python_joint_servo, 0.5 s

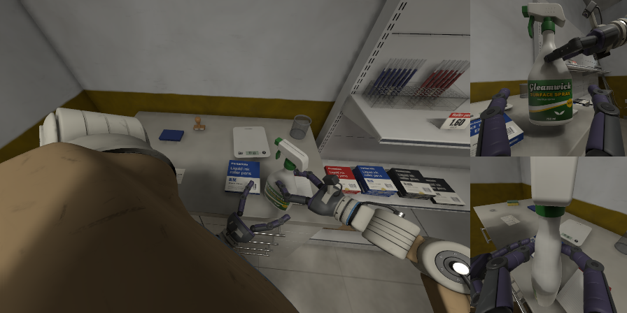R joints 40 0 -46 84 -55 -11 123, 351 171 177, 0 94 -33, 100 1 5, 36, tips 0 -28 145, 0 25 146. L joints -33 4 -35 94 37 50 93, 288 178 110, 94 0 34, 0 -100 0, 126, tips 0 74 146, 0 -74 147. Torso joints 588. Camera 65 61 585, 42 51 -75, 77 -64 0
right.servo_j([0.697, 0.005, -0.809, 1.472, -0.957, -0.197, 2.154])
right.gripper.move(0.036)
right.move_thumb(0.000, -0.028, 0.145)
right.move_index(0.000, 0.025, 0.146)
left.servo_j([-0.579, 0.073, -0.604, 1.642, 0.651, 0.875, 1.625])
left.gripper.move(0.126)
left.move_thumb(0.000, 0.074, 0.146)
left.move_index(0.000, -0.074, 0.147)
torso.move(0.588)

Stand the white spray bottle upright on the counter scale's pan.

right.servo_j([0.796, 0.009, -0.801, 1.520, -0.942, -0.228, 2.069])
right.gripper.move(0.021)
right.move_thumb(0.000, 0.005, 0.131)
right.move_index(0.000, -0.024, 0.117)
left.servo_j([-0.548, 0.127, -0.676, 1.946, 0.644, 0.539, 1.450])
left.move_thumb(0.000, 0.075, 0.145)
left.move_index(0.000, -0.075, 0.146)
torso.move(0.589)
